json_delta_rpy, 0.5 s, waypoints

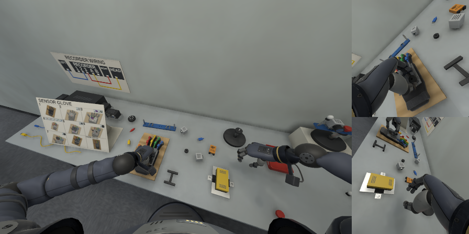R 340 -328 144, 0 0 -100, 64 77 -1, 30, tips 15 24 125, 24 70 125, 7 70 125, -10 40 66, -21 39 60. L 380 141 67, 0 1 -100, -94 33 1, 17, tips 16 -29 124, 24 -63 125, 6 -60 125, -10 -40 61, -21 -40 55. Base. Head 0 48. Camera 129 1 689, 67 0 -74, 0 -100 0

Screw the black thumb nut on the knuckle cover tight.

{"right": {"position": {"x": 0.4, "y": -0.8, "z": -0.2}, "grip": 0.32, "thumb": {"thumb_x": 0.2, "thumb_y": -0.4, "thumb_z": 0.0}, "index": {"index_x": 0.0, "index_y": -0.8, "index_z": 0.0}, "middle": {"middle_x": 0.0, "middle_y": 0.1, "middle_z": 0.0}, "ring": {"ring_x": -0.1, "ring_y": 0.0, "ring_z": -0.4}, "little": {"little_x": -0.3, "little_y": 0.7, "little_z": -0.8}}, "left": {"position": {"x": -0.3, "y": -0.9, "z": 0.9}, "rotation": {"roll": -0.6, "pitch": 0.1, "yaw": -50.3}, "grip": 0.02, "thumb": {"thumb_x": -1.0, "thumb_y": -14.0, "thumb_z": -4.0}, "index": {"index_x": -1.1, "index_y": 7.1, "index_z": -2.0}, "middle": {"middle_x": -0.1, "middle_y": 5.9, "middle_z": -2.4}, "ring": {"ring_x": 0.1, "ring_y": -1.0, "ring_z": -3.6}, "little": {"little_x": 0.0, "little_y": -0.3, "little_z": -3.2}}}
